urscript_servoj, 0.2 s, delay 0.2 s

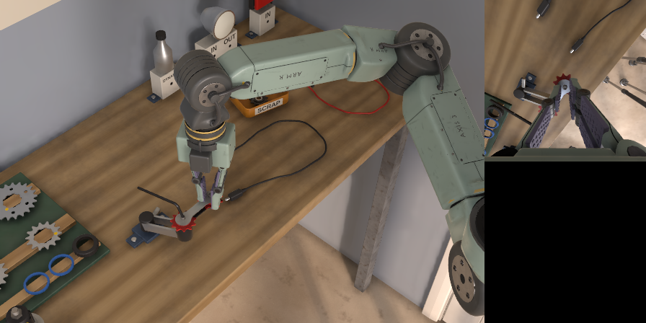R joints 57 112 -78 101 -66 97 127, 697 -15 97, 0 0 -100, -98 -20 0, 14. Torso joints 548. Camera 360 633 940, 27 -63 -72, -92 -39 0
servoj([0.9923, 1.9476, -1.3578, 1.7683, -1.1540, 1.6917, 2.2144])
rq_move(225)
set_torso([0.548])

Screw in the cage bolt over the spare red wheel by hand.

servoj([0.9798, 1.8556, -1.2795, 1.7797, -1.2218, 1.7847, 1.3317])
set_torso([0.546])
